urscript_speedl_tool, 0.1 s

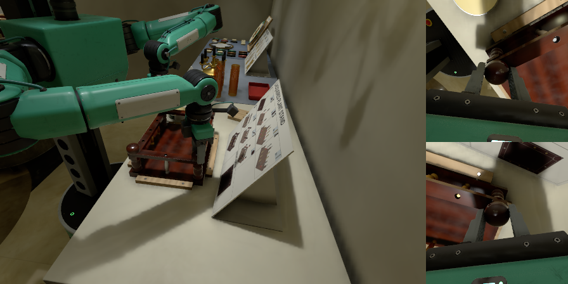R -22 404 494, 0 100 0, 35 0 -94, 39. L -185 403 798, 0 100 0, 69 0 -73, 39. Base. Camera 514, 3 58 81, 100 -5 0

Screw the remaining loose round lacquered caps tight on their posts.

speedl(in_tool([-0.008, 0.002, 0.001, -0.01, 0.00, 2.06]), a=5) # right
rq_move(188) # right
speedl(in_tool([0.000, 0.010, -0.001, -0.01, 0.00, 2.07]), a=5) # left
rq_move(187) # left
set_base([0.000, 0.000, 0.00])
